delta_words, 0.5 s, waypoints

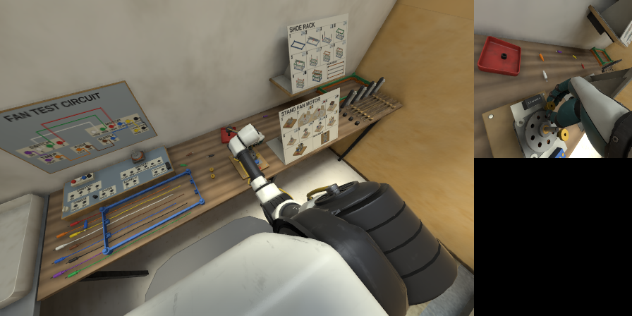R 77 662 540, 0 100 -1, 40 1 91, 13, tips 13 33 124, 24 61 125, 6 61 124, -10 40 65, -21 39 59. Base. Head -29 55. Camera 1553, 0 82 57, 100 0 0

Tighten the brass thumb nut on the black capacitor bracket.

R left 1 up 1 away 2 cw 59 tipright 1 close 13t509528488i497485494m500487494r500500494l501501496 B500500500
